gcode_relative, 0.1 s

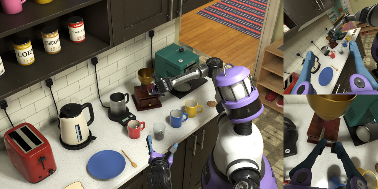R 409 -577 154, 21 -68 -71, -95 -30 0, 27. L 381 78 397, -7 -100 -7, -95 8 -29, 100. Camera 407 1140 1488, 4 -78 -62, -100 -4 -2

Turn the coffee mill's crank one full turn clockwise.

T1 G91 G1 X0.3 Y-0.3 Z-4.8
